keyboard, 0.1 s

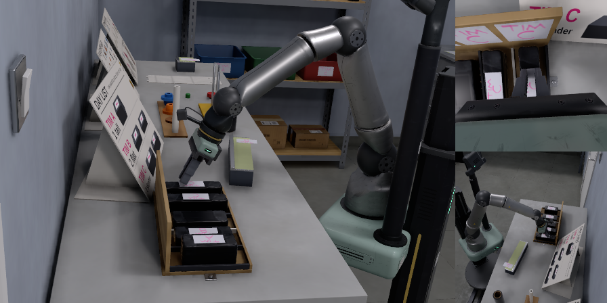R -64 606 1330, -43 90 -8, -18 0 98, 13. Base. Camera 1472, 3 37 93, 100 -8 0

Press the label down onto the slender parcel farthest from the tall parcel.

> d5 f2 w1
